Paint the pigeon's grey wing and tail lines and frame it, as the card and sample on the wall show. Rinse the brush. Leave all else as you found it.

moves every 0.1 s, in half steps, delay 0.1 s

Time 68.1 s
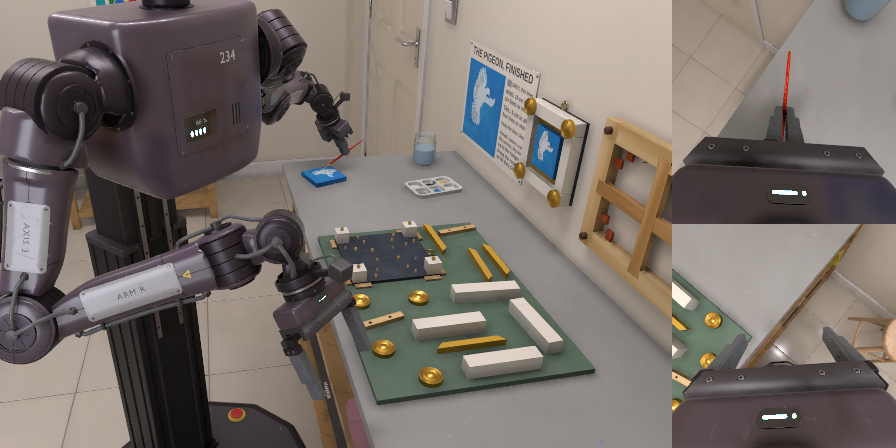C529 R504651411541587472444500417110e396629410 L508672682536588532567500426005e459604589

hold
hold
hold
L479496488505500496500
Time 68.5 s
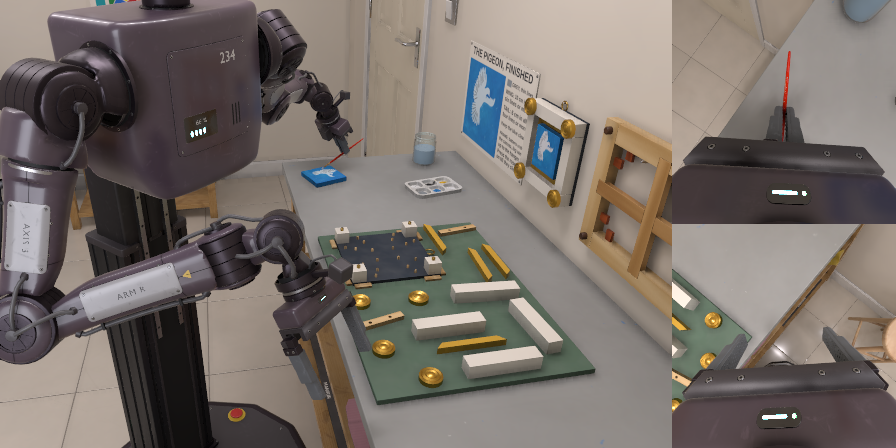C529 R504651411541587472444500417110e396629410 L508672682536588532567500426005e459604589

L462494476505500494500
L470496480504500495500
hold
L502504499
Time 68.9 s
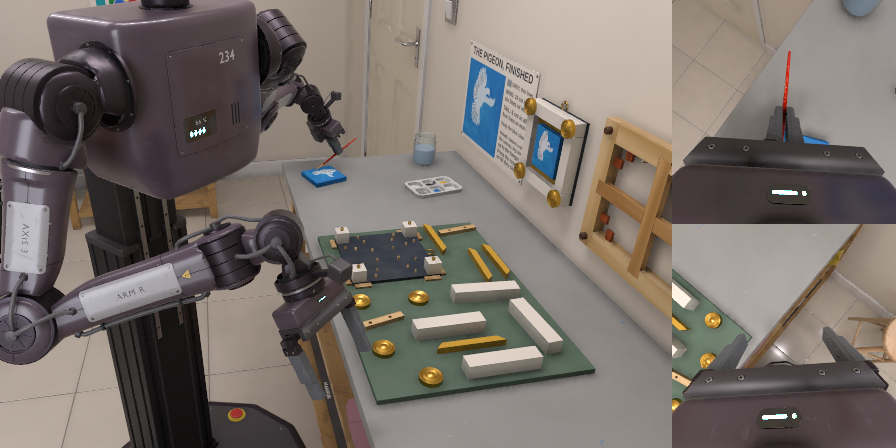C529 R504651410541587472444500417110e396629410 L503671679538586534567500426005e453608584

L509506498
L522506496
L531504494
L521502494
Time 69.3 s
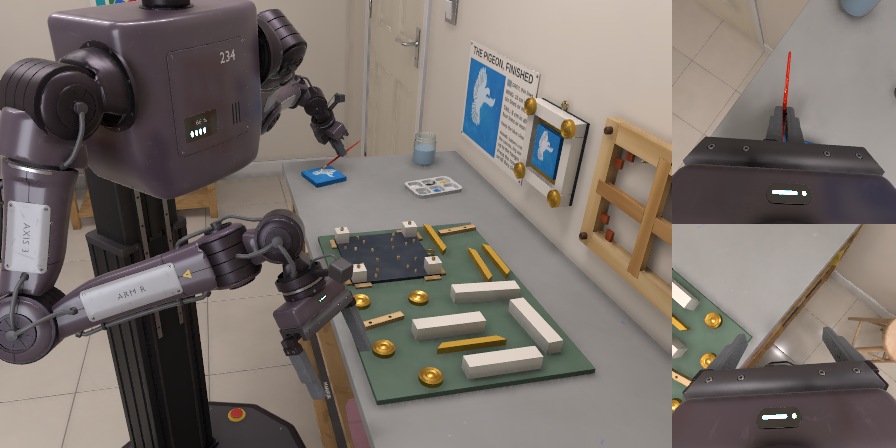C529 R504651411541587472444500417110e396629409 L507673679538586534567500426005e454608584

hold
L499494498
L496488495
L489478476502500499500e485518476
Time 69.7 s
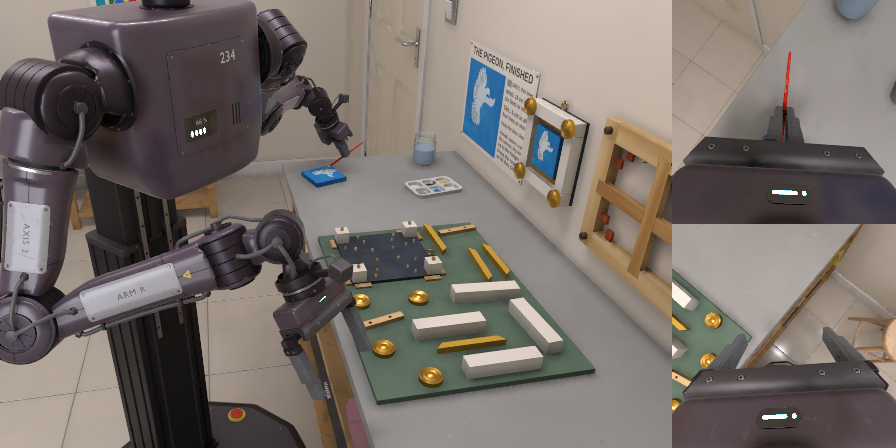C529 R504651411541587472444500417110e396629410 L509672678538586534567500426005e455609584

L482470456502500496500e470534457
L478472444504502495500e464536449
L479482446504502495500
L486492468
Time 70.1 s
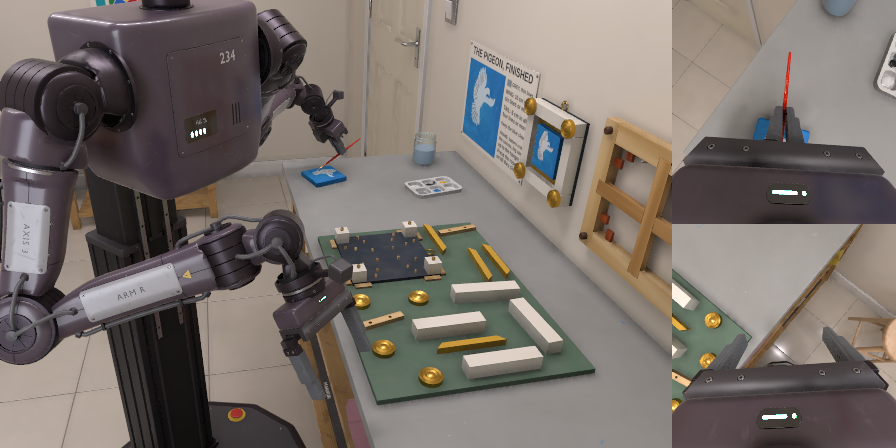C529 R504651410541587472444500417110e396629410 L504666667541584536566500425005e448616573

L496498491
hold
hold
L504502515
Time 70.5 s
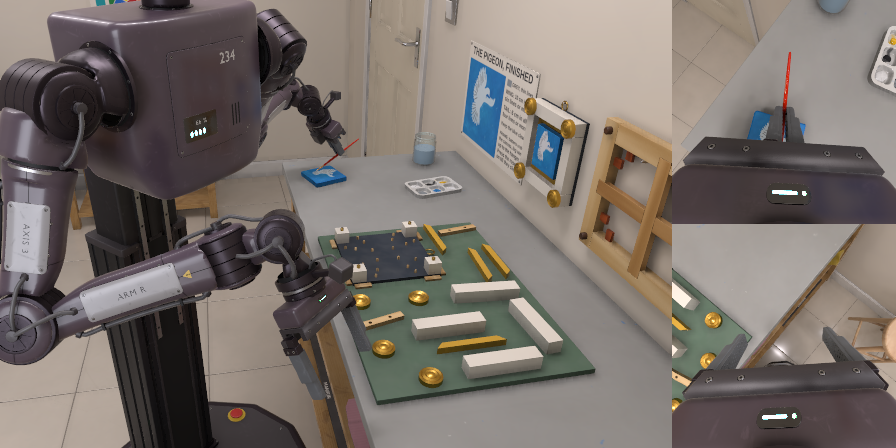C529 R504651411541587472444500417110e396629409 L504667666541584536566500425005e447617572

L510506533
L515512546
L517514550501498502500
L514510542
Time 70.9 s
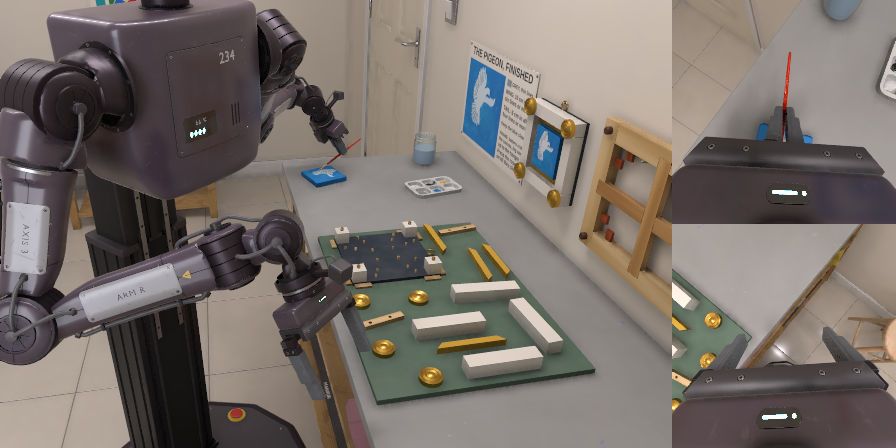C529 R504651411541587472444500417110e396629410 L507669676541584536566500425005e452612580

L509506528
L504504515
L501504504
L497504500
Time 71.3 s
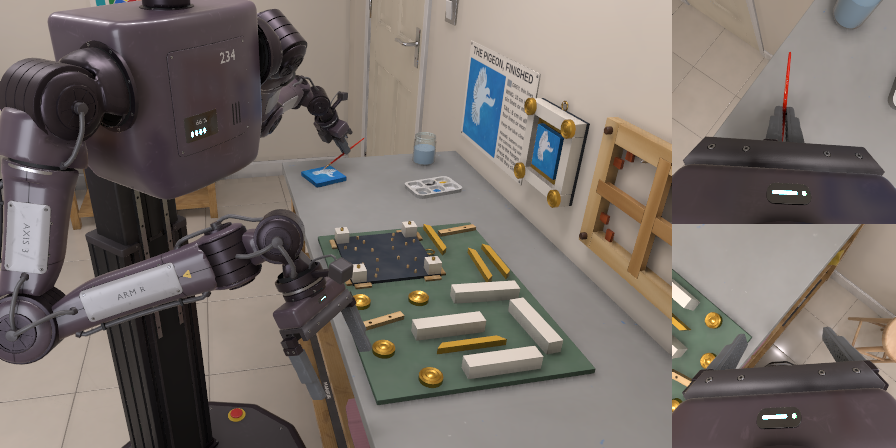C529 R504651410541587472444500417110e396629410 L509671680540584537567500426005e455610583

L497506502
L496506508
L496504511
L498502507
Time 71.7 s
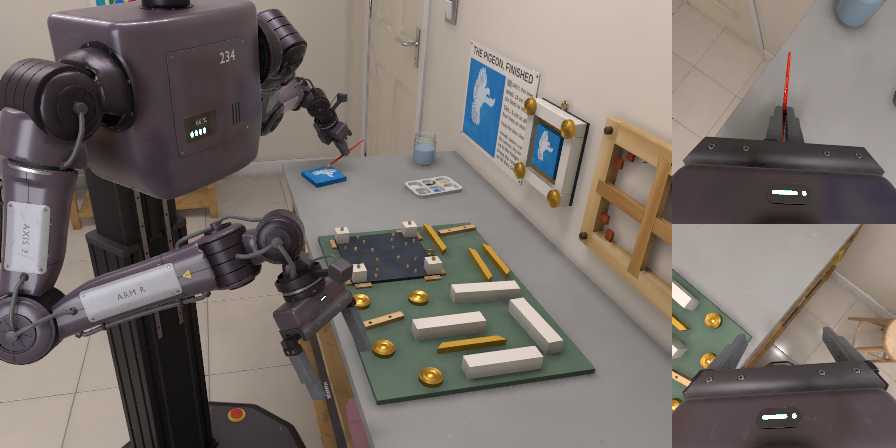C529 R504651411541587472444500417110e396629410 L508673682540584537567500426005e456608585

hold
L499492498
L502486496
L520488487502500496500
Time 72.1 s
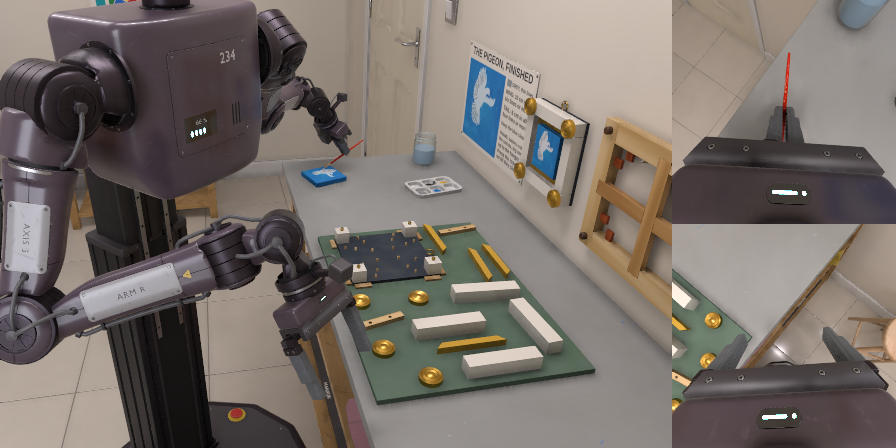C529 R504651410541587472444500417110e396629410 L509671682540584537567501426005e456608585

L539494478505500494500
L530498483
hold
L500502500
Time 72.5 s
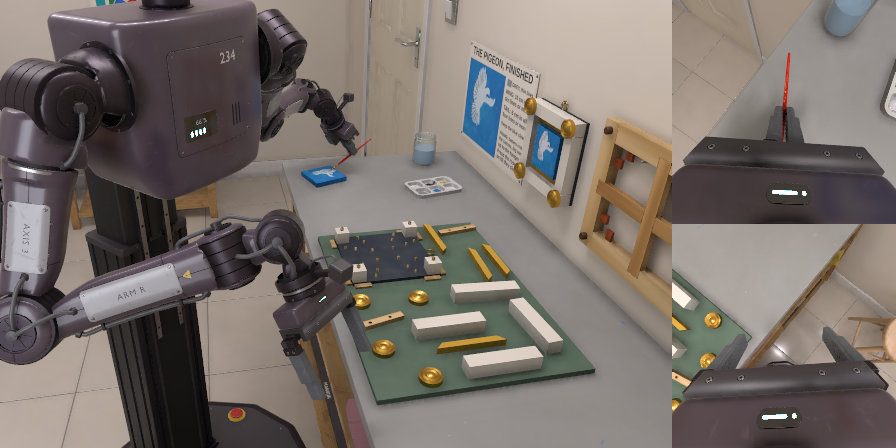C529 R504651410541587472444500417110e396629410 L515671679542582539567501426005e456612582

L502506503
L511506512
L518504517
L514502512
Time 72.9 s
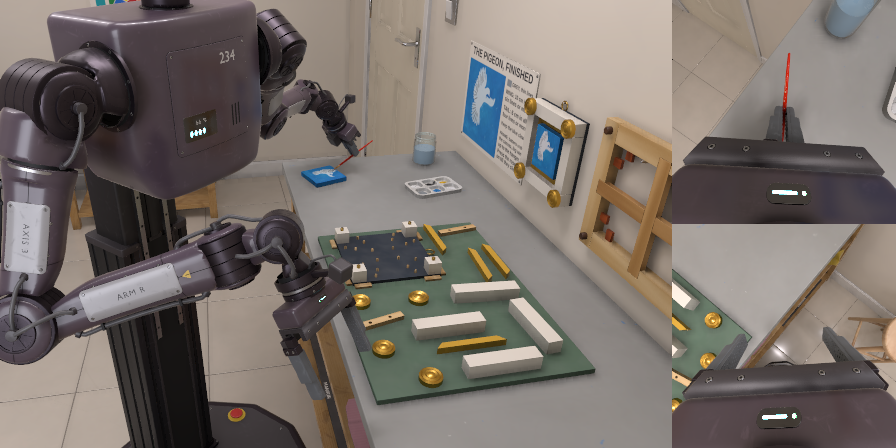C529 R504651410541587472444500417110e396629410 L516673681543582538567500426005e458611583

hold
L496492498
L494484495
L485478484500500497500
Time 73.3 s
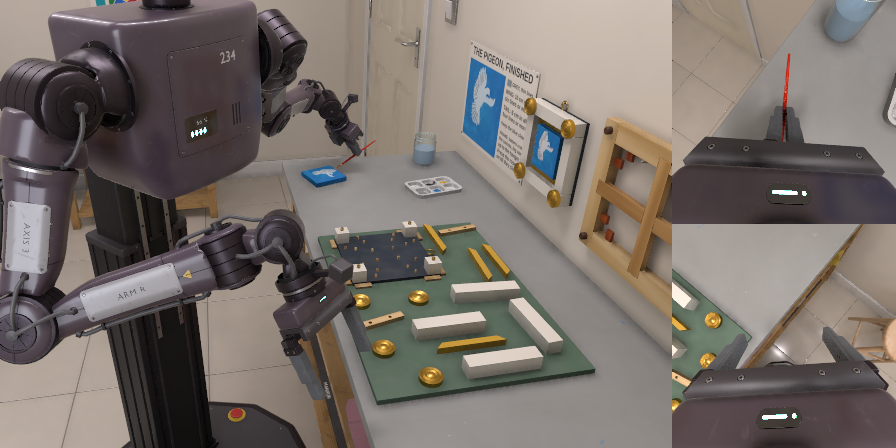C529 R504651410541587472444500417110e396629410 L518672682542582539567501426005e460609584

L473476470502500496500
L456480451502500496500e456536448
L444482439504500495500
L451488444
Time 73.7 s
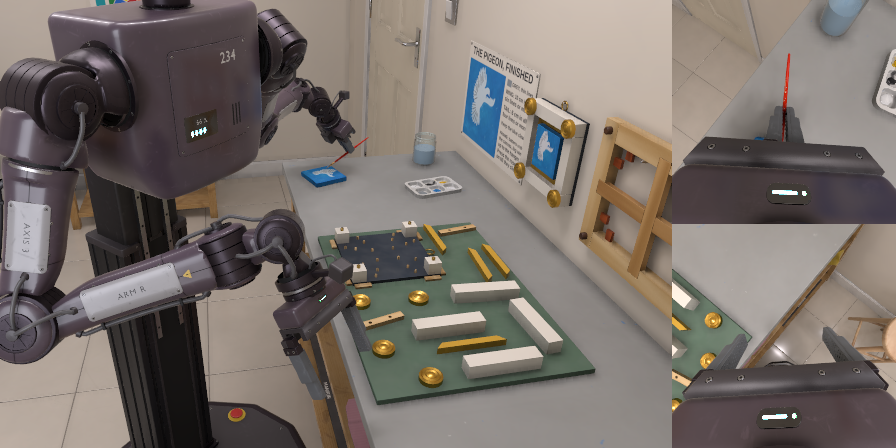C529 R504651411541587472444500417110e396629410 L510668674544580540567500426005e453614577

L464492459502502499500
L482498479
hold
hold
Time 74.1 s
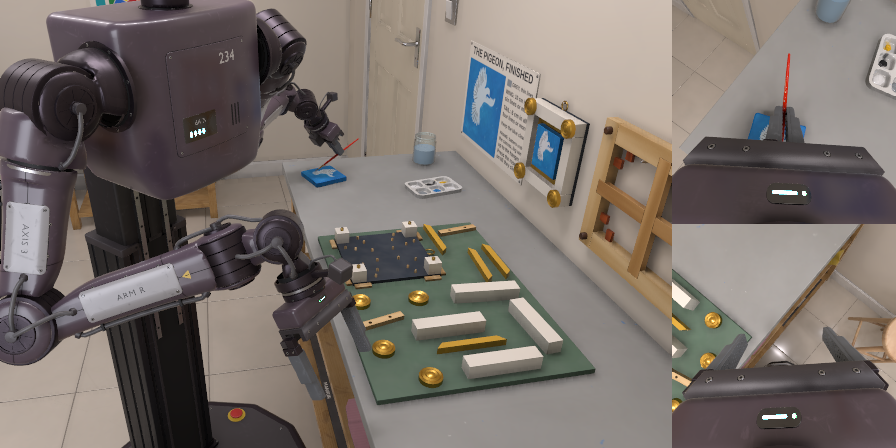C529 R504651411541587472444500417110e396629409 L504666666545579541566500425005e445619568

hold
L508492471500504500490
L521488442500510500500
L532484419498516501500
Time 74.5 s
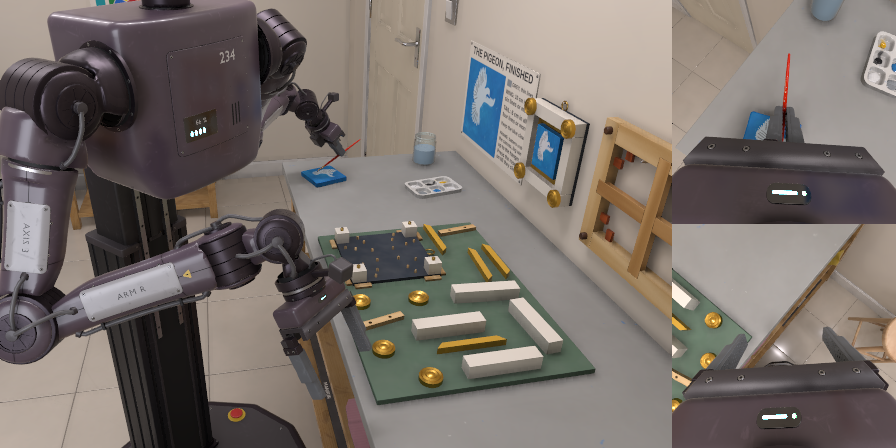C529 R504651411541587472444500417110e396629410 L506665660546579539564501423005e444620565

L540482403497520502500
L541482397497522502500e500518463
L541480397497522502500e498514467
L541480397498522504500e474496482
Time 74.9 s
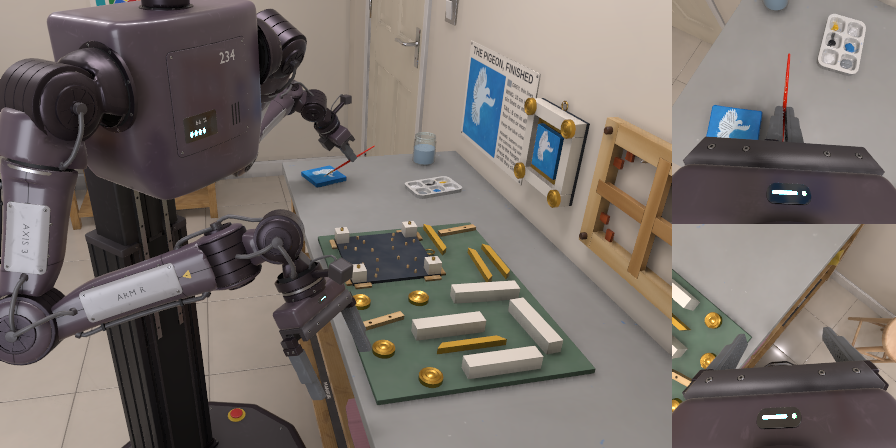C529 R504651410541587472444500417110e396629409 L514662641550581531553500415004e443623558

L541482397498522504500e453478498
L539482396497522502500e446466511
L539480396497522502500e452462519
L539480396498522504500e464464522
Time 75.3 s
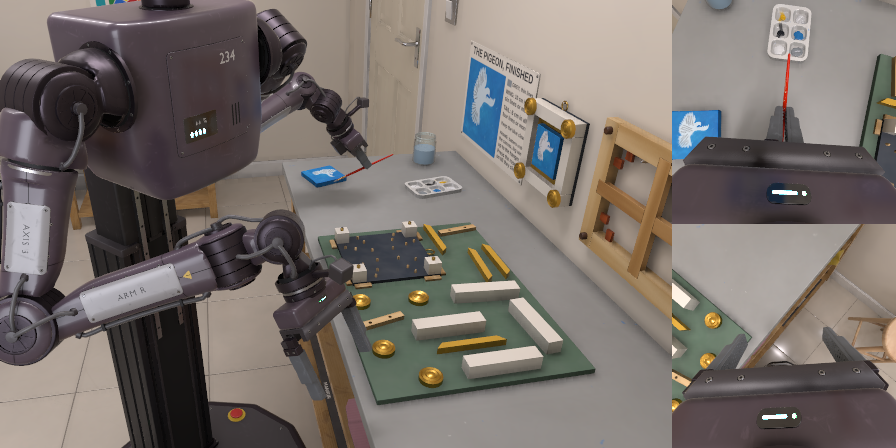C529 R504651410541587472444500417110e397629409 L524658619551583522539501408004e435620556

L539482396498522504500e480474523
L541482397497522502500e490476530
L539482398497522502500e499478536
L538480397498522504500e513486538
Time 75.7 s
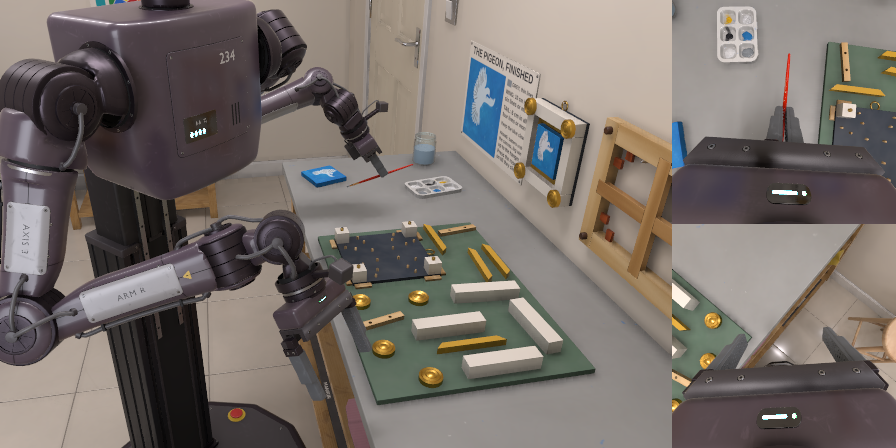C529 R504651410541587472444500417110e397629409 L533654596552584513523501403004e429614561

L538480397498522504500e523480550
L539480398498522504500e534478559
L539480398500522503500e548474567
L539480398500522503500e564474572
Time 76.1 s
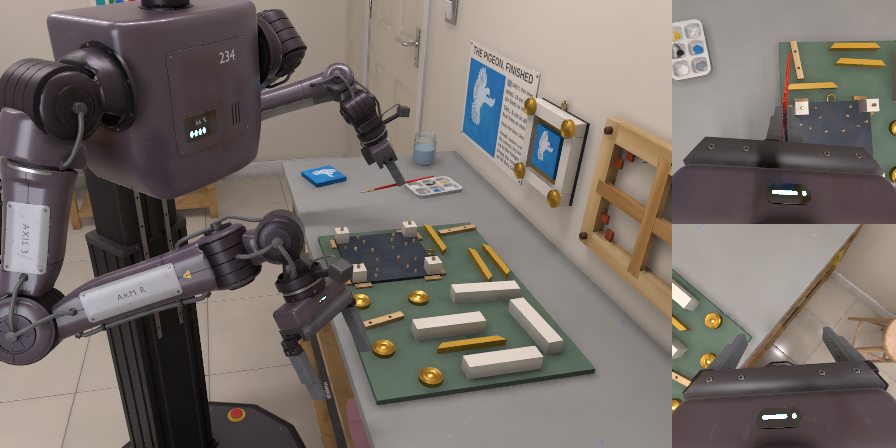C529 R504651410541587472444500417110e396629409 L542650573551586504506500400004e434610571

L536480398498522504500e586468575
L536480398499520506500e607456583
L537480400501520504500e625446574
L538480397500522503500e642436559
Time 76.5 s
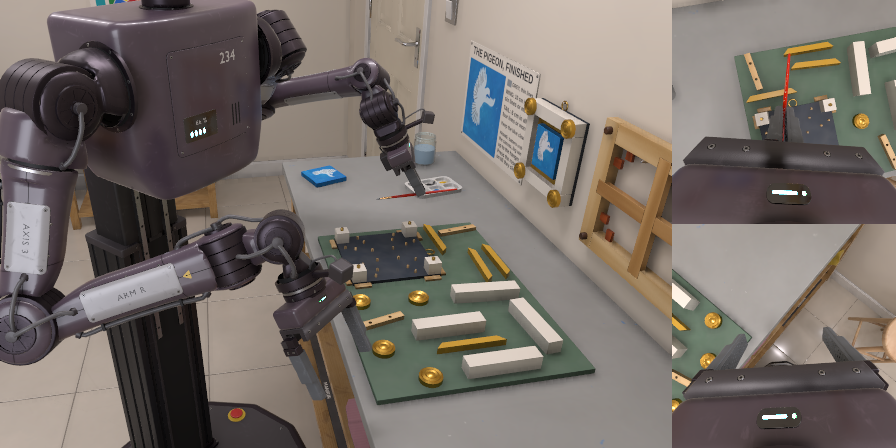C529 R504651410541587472444500417110e396629409 L551646550547588496491501400004e453602588

L538480397500522503500e649440536
L538480397500522503500e653444508
L536478398501522504500e652432493
L533478403501520504500
